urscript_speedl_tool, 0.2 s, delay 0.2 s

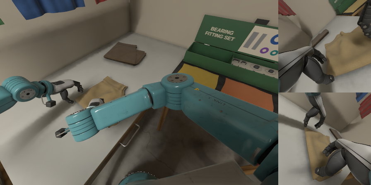R -174 454 249, -1 99 12, -14 -12 98, 54, tips 15 12 124, 21 82 125, 4 82 125. L -327 454 359, 5 99 12, -36 12 -92, 55, tips 15 -12 124, 21 -82 125, 4 -82 125. Base. Head -12 50. Camera 1370, 0 77 64, 100 0 0

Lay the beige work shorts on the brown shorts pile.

speedl(in_tool([0.005, -0.001, 0.082, 0.00, 0.00, 0.00]), a=5) # right
rq_move(110) # right
set_thumb([0.000, 0.000, 0.000]) # right
set_index([0.000, 0.000, 0.000]) # right
set_middle([0.000, 0.000, 0.000]) # right
speedl(in_tool([0.000, 0.002, 0.086, 0.00, 0.00, 0.00]), a=5) # left
rq_move(110) # left
set_thumb([0.000, 0.000, 0.000]) # left
set_index([0.000, 0.000, 0.000]) # left
set_middle([0.000, 0.000, 0.000]) # left
set_base([0.000, 0.000, 0.00])
set_head([0.00, 0.00])
